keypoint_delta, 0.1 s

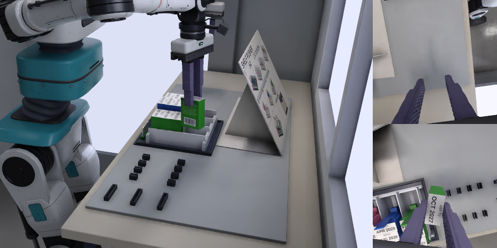R 40 445 1119, 6 100 -4, -57 0 -82, 29. L 81 439 1612, 0 100 0, -97 0 22, 40. Base. Camera 632, 2 42 91, 100 -5 0

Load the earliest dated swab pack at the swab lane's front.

R455500505486500508520500503 L500500500500499500500499500 B500500500
